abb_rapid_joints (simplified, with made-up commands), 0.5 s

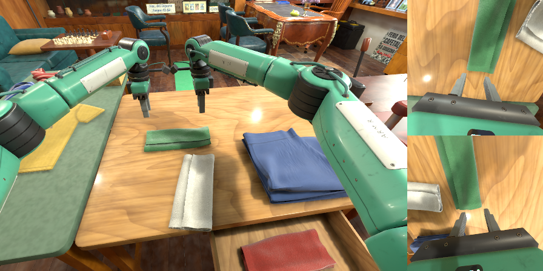R joints 94 12 -91 52 -83 97 -49, 743 -88 906, -10 -1 -100, 100 -1 -10, 43. L joints 89 15 -80 55 87 -102 -50, 742 116 907, -9 0 -100, -100 0 9, 43. Torso joints 511. Base. Head -8 42. Camera 138 -12 1309, 73 -10 -67, -14 -99 0
T_ROB_R: MoveAbsJ [94.3,11.8,-91.3,52.3,-83.2,96.5,-48.9], v10, fine, tool0;
T_ROB_R: g_MoveTo 42.6;
T_ROB_L: MoveAbsJ [89.3,15.2,-79.9,55.4,87.0,-101.5,-49.8], v10, fine, tool0;
T_ROB_L: g_MoveTo 42.7;
Set_torso [511.4];
Set_base [0.0,0.0,0.0];
Set_head [-8.0,42.1];

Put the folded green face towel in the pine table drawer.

T_ROB_R: MoveAbsJ [90.6,9.4,-92.0,48.8,-83.4,94.9,-50.1], v100, fine, tool0;
T_ROB_R: g_MoveTo 39.5;
T_ROB_L: MoveAbsJ [85.8,13.5,-80.3,51.0,85.8,-99.7,-53.5], v100, fine, tool0;
T_ROB_L: g_MoveTo 39.7;
Set_base [0.2,0.2,0.0];
